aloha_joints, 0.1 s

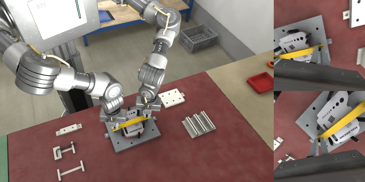R joints 94 -4 -129 83 -51 9 -137, 512 -28 68, 0 0 -100, 69 72 0, 9. L joints 84 12 -108 77 -70 -2 111, 559 129 68, 0 0 -100, 69 72 0, 9. Torso joints 858. Camera 914 -244 911, -47 40 -79, 63 78 2
[1.464, 0.217, -1.882, 1.340, -1.227, -0.028, 1.939, 0.08, 1.644, -0.073, -2.250, 1.451, -0.898, 0.153, -2.396, 0.08, 0.858]

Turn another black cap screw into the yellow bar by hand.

[1.516, 0.201, -1.988, 1.368, -1.144, 0.027, 1.483, 0.00, 1.594, -0.039, -2.149, 1.431, -0.999, 0.105, -1.947, 0.00, 0.858]
